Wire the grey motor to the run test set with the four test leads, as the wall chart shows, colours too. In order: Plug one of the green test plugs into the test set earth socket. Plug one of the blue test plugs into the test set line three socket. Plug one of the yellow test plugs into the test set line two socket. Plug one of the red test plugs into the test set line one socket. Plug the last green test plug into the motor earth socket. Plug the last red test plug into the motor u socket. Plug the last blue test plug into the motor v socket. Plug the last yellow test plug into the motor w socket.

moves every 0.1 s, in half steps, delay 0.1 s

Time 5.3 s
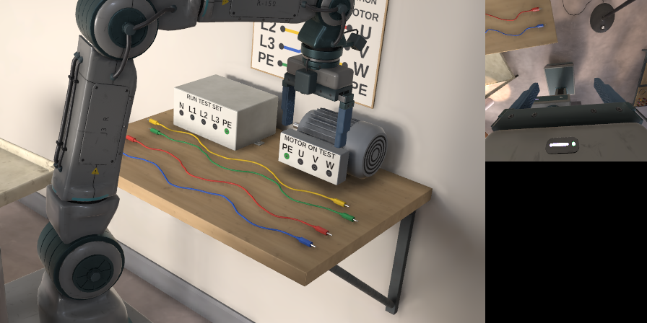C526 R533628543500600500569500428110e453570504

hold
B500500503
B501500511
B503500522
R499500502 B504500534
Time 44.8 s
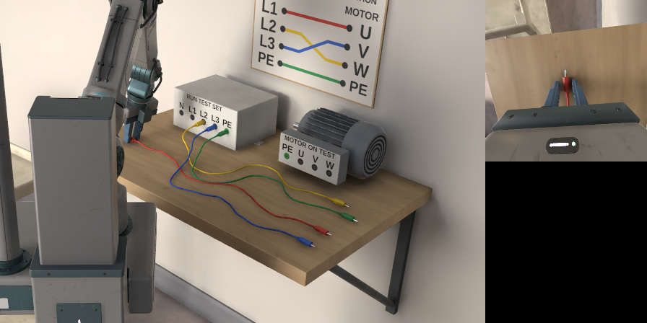C526 R430716720481597518568500573024e441595648

hold
R500504500500500500500
hold
R498502499
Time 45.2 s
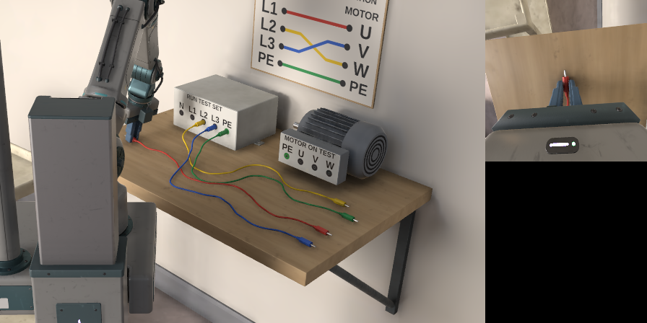C526 R430716720481596518568500574011e442595648

R500488500499502502500
R501472498500506500500
R504462500500514500500
R509464500500524500500
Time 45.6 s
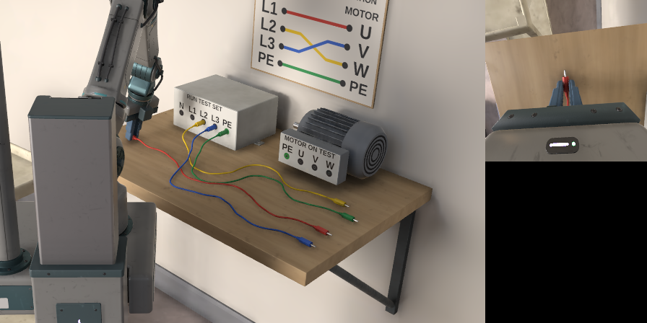C526 R430712720481596518570500571011e440593645

R512466502500530500500
R514466503500534500500
R517468502500536500500
R521472502500536500500
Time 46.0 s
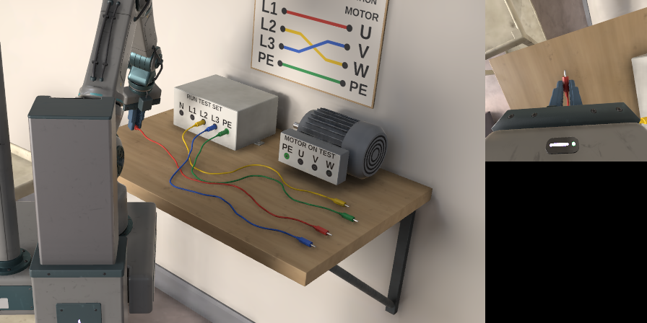C526 R433705720486596522585500553011e436588641

R526474502500536500500
R529478502500536500500
R532480503500534500500
R534484504500534500500e477496497
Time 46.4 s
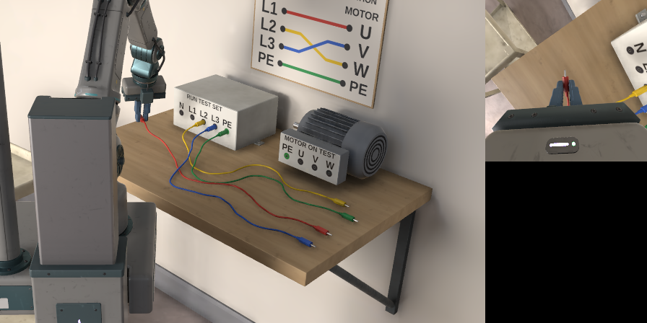C526 R439699720492596525596500528011e432586638

R535488507501536498500e478498499
R535492507501536498500e485502503
R538496509500536500500
R536500508500536500500
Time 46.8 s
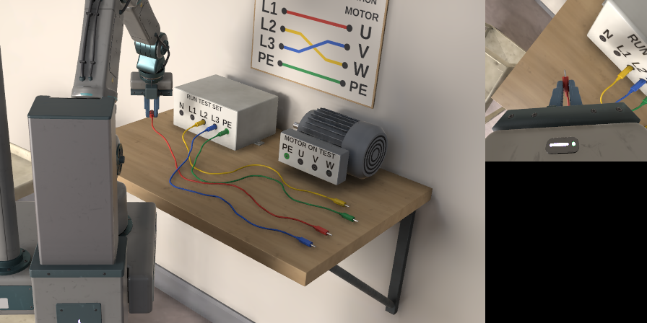C526 R447697722499596527600500502011e429586639

R536504510500536500500
R535506512500536500500
R535508512500536500500
R532512512501534498500
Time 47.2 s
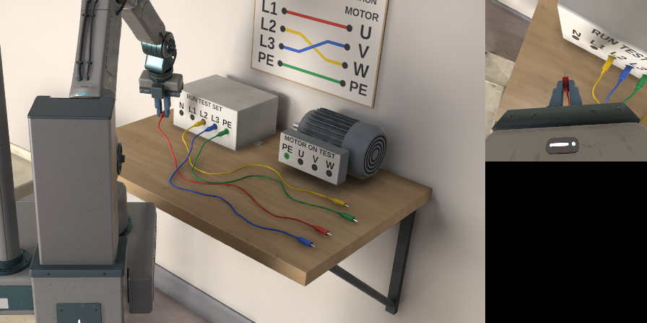C526 R454698724506596526597500475011e426589642

R531514514501534498500
R528518515500536500500
R526520516500536500500
R523520517500534500500
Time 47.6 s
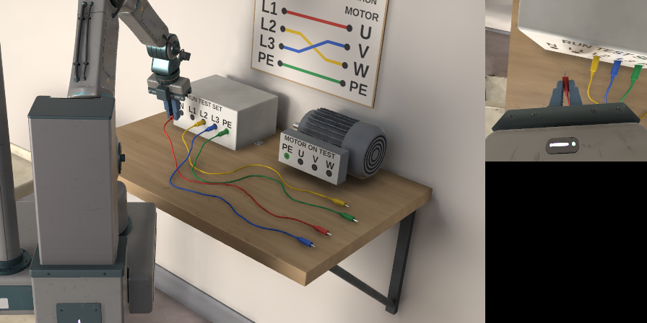C526 R461701727513596523586500450011e423594648

R519518515501530498500
R517516511501524498500
R510510507502514501500
hold
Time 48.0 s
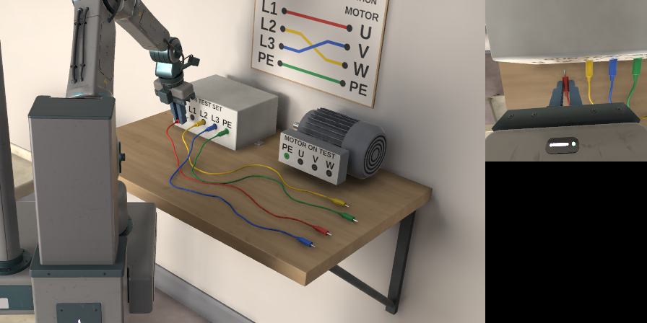C526 R465705730518596520574500433011e421599653

R500498500500500500500
R498498499
hold
hold
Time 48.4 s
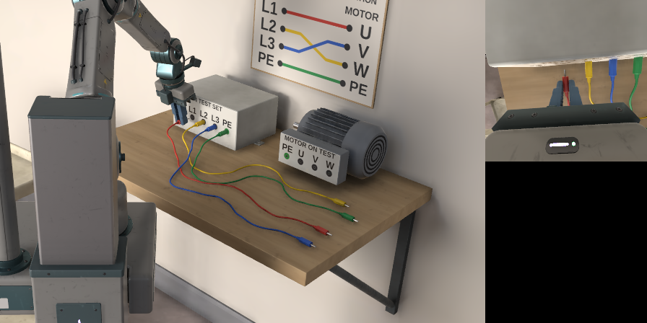C526 R465705730518596520574500433011e420599653

R504500502
R504500505503500499500
R504500505504500497500
R503498504
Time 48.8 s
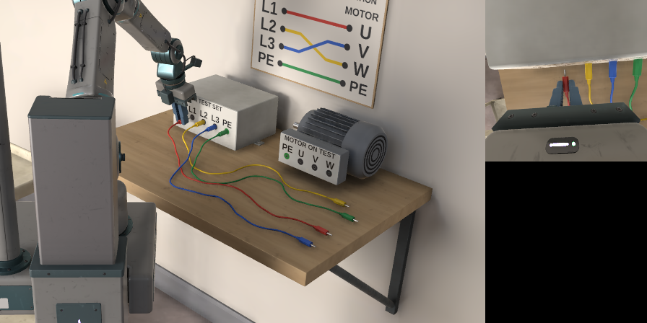C526 R466705731519596522574500433011e421599653

R503498506
R507500508
R509502509
R507500508
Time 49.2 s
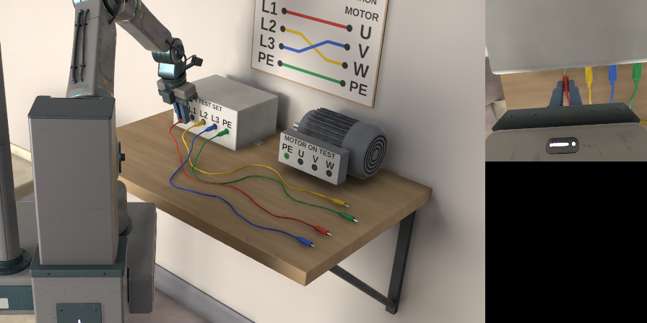C526 R467705732519596522574500433011e421600654

R507500508
R509500509
R510500512
R510500512
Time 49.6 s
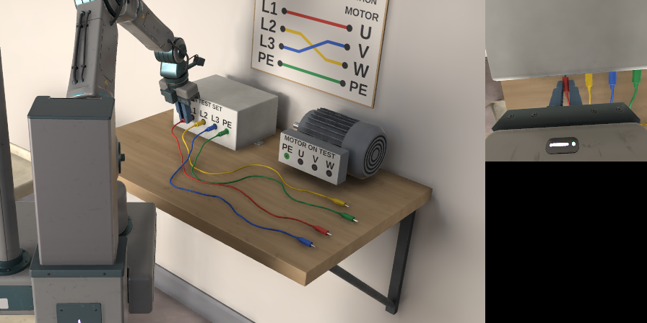C526 R468705733519596521574500433011e422601655

R511500513
R513500514
R516500517
R516500517
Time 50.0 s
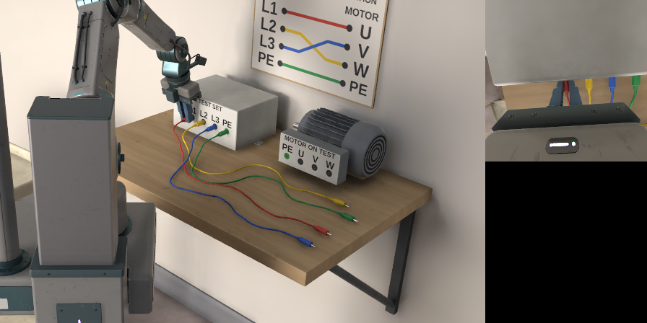C526 R469705734519596520574500433011e423602656

R510500512
R507500508
R506500506
R504500502
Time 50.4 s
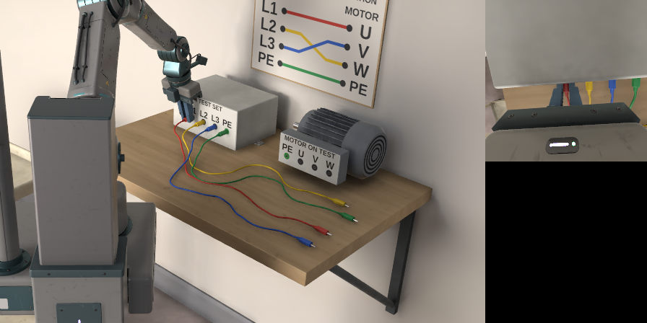C526 R469705734519596521574500433011e423602656

R500500500
R499500497
R499500497
R497500496
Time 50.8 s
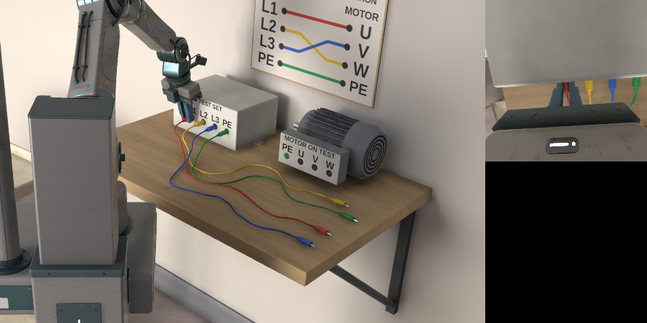C526 R469705734519596522574500433011e423601655

hold
hold
R500500500500500500500
hold
hold
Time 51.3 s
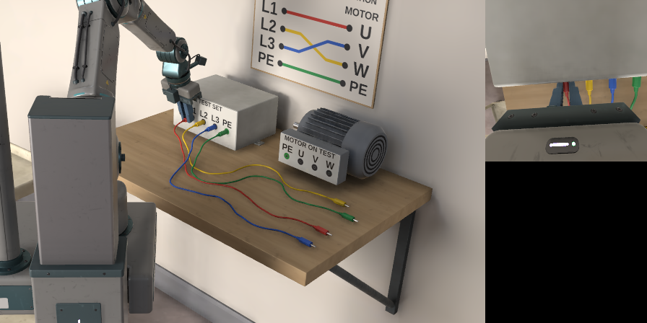C526 R469705734519596522574500433011e423601655

hold
R498500499500500500513
hold
hold
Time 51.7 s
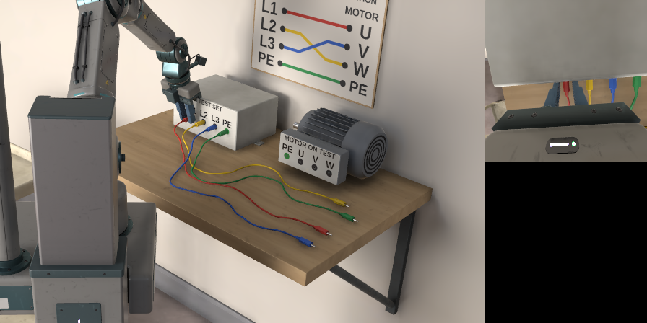C526 R469705734519596522574500433024e422601655

hold
R503494495500502500500
R504480484500508500500
R510468469500514500500
R525466450500522500500
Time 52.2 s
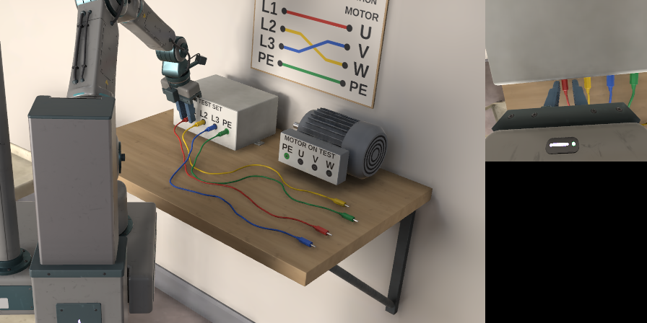C526 R469702732520596521571500430024e421598653

R540470433499528502500
R557476422499530502500
R566482418500530500500
R571488418500530500500
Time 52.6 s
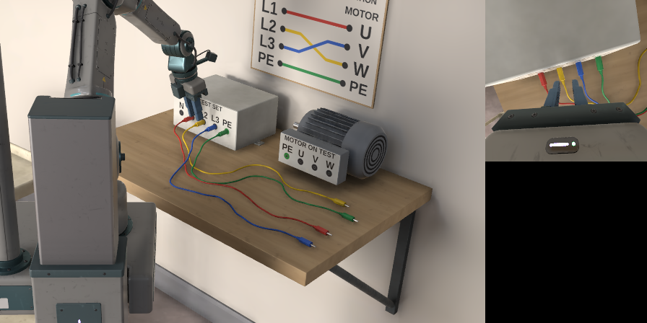C526 R479696717524596517556501417024e423591645

R573490419499528502500
R574494420499528502500
R574498420498530499500
R574500420498530499500
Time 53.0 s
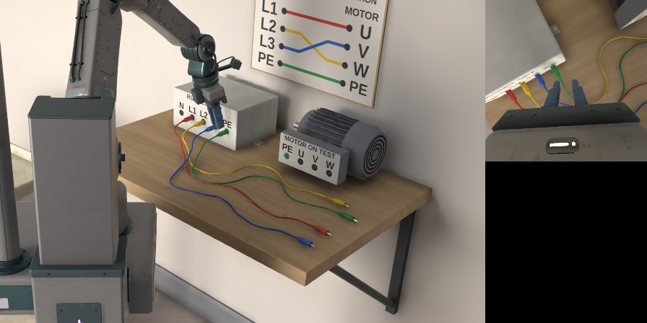C526 R495695699526596512536501407024e428588641

R575500422499530502500
R577502423499530502500
R577506423500530500500
R575506422500528500500
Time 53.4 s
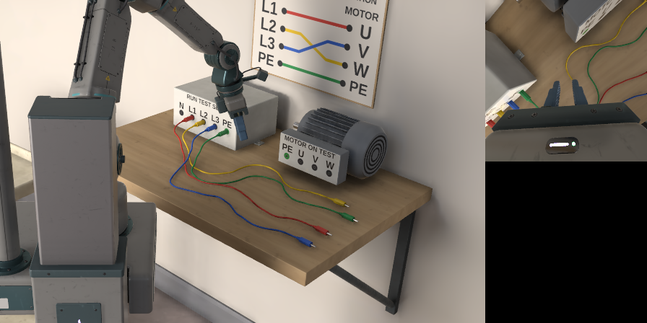C526 R511695682527596505514501401024e435587640

R577506423500528500500
R577508423499530502500
R576508425499530502500
R576510425500530500500
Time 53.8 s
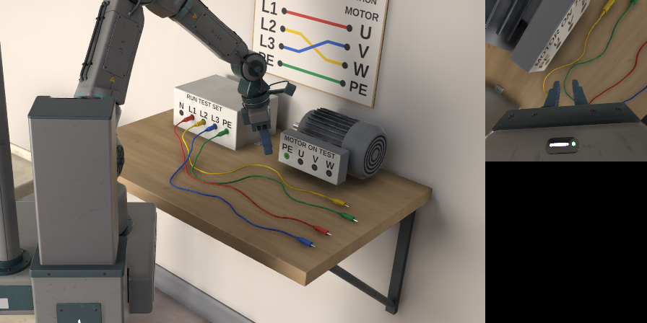C526 R527697665527596499492501400024e445589640

R576512425500528500500
R576514425500528500500
R578514426500530500500
R578516426498530499500
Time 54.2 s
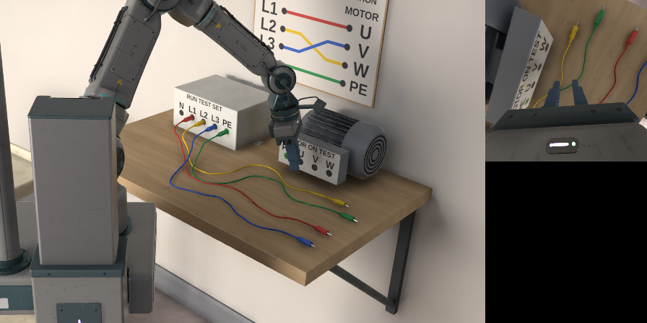C526 R546700646525596492468501405024e458594640

R576520425500530500500e563540509
R575524427500528500500e566542503
R571524431500528500500
R560524439500530500500
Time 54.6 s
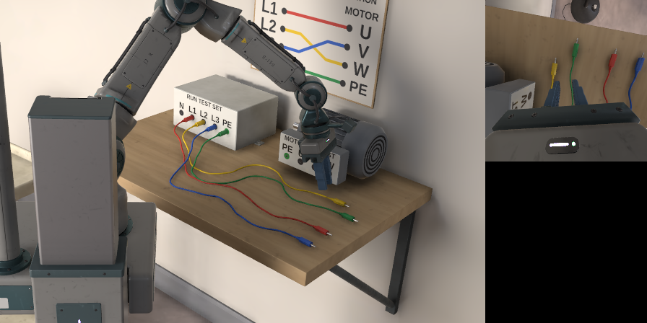C526 R562705630522597487448500415024e472603641

R546524452500528500500
R530520469500526500500
R517514482500520500500
R506506492
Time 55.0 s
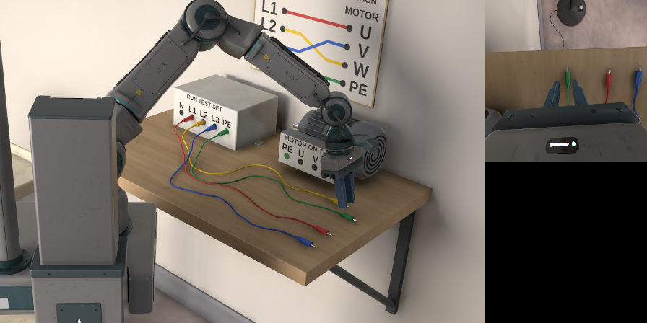C526 R569709622519597483434500425024e480611641

hold
hold
hold
R498510499
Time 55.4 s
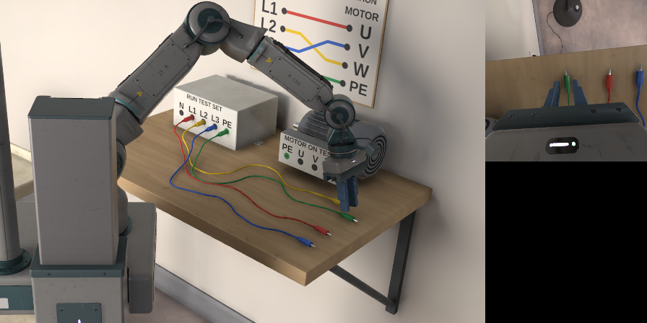C526 R569709622519597483432500427024e481611641

R496520498
R496524498
R498524499498500499500
R500520500
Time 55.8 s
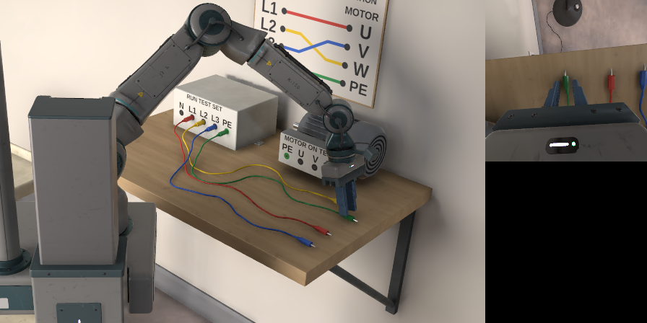C526 R569713621519597483432500426024e482613642

R499514502
R500508500
R500504500
hold
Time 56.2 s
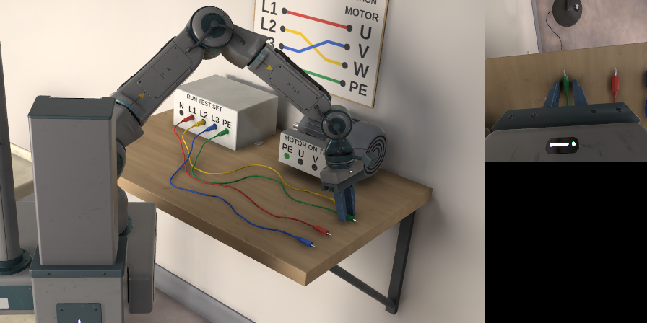C526 R569716622519596482432500426024e482614642

R500504500500500500476
hold
hold
hold
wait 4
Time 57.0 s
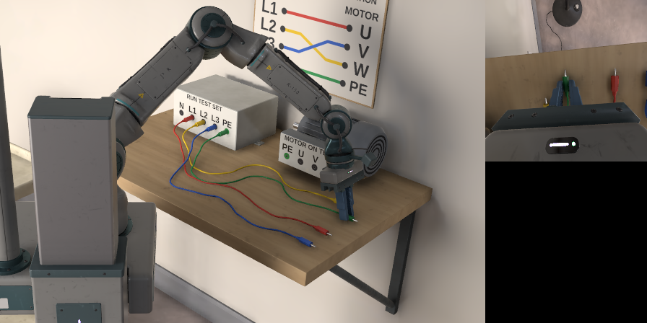C526 R569716622519596482432500426011e482614642

R502502501
R499488502500498500500
R496472503500494500500
R488456510500486500500
R478454516500476500500
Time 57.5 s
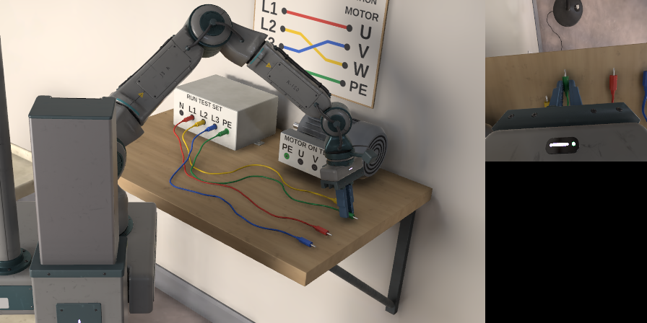C526 R568711623520596483436500423011e479610641

R471458525500470500500
R467464528500466500500
R463470532500464500500
R460476533500464500500
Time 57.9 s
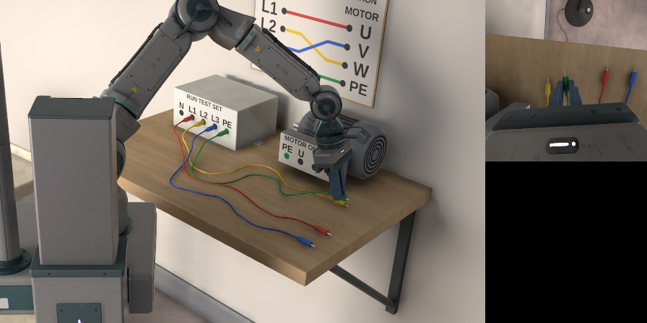C526 R562703628524596488454500411011e471599637

R457480534500464500500
R459482535499464502500
R458486537499464502500
R457488538500464500500
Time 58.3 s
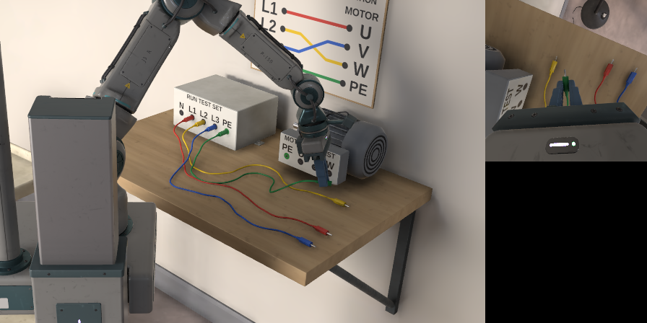C526 R553699635526596494480500402011e464592633

R457490538500466500500
R457492538500466500500
R458496541500464500500
R460498542500464500500
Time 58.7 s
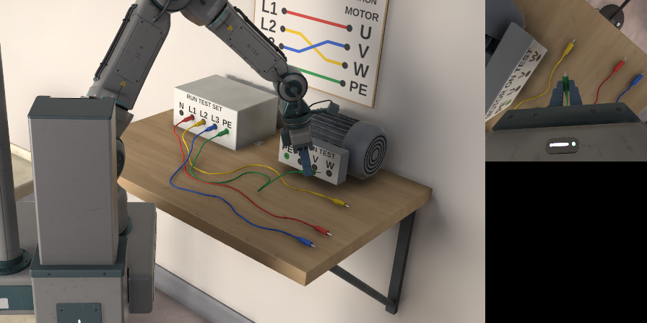C526 R544697644527596502507500400011e458586629

R461500543500464500500
R461500543500464500500
R461504543502464501500
R464508547502464501500
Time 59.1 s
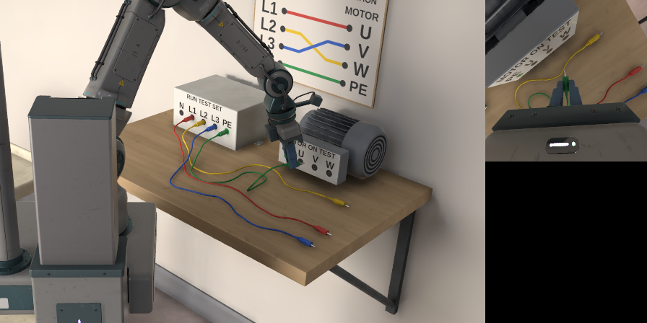C526 R535697654526596509534500406011e456584626

R468512547500464500500
R474516549500464500500
R481522549500464500500
R492528545500466500500
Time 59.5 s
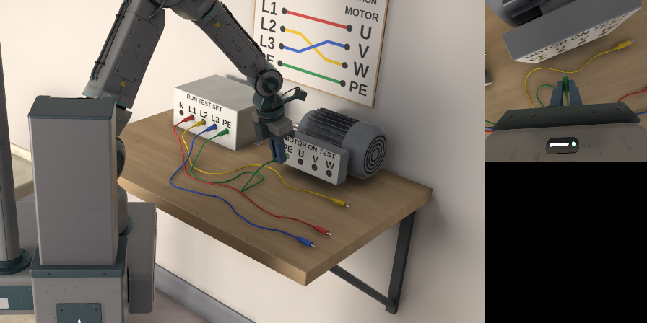C526 R529700664522596515558500418011e458585626

R502526535501470498500
R506518523503476499500
R504508509502486501500
hold
